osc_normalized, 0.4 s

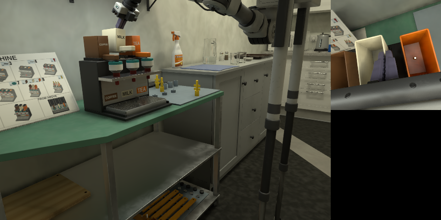R 769 384 1152, 58 10 -81, 0 -99 -12, 2. Base. Camera -147 1172 1103, 61 -74 -27, -78 -63 -3

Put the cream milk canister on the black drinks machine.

[0.009, -0.011, -0.065, 0.005, 0.042, 0.002, 0.99, 0.000, 0.000, 0.000]
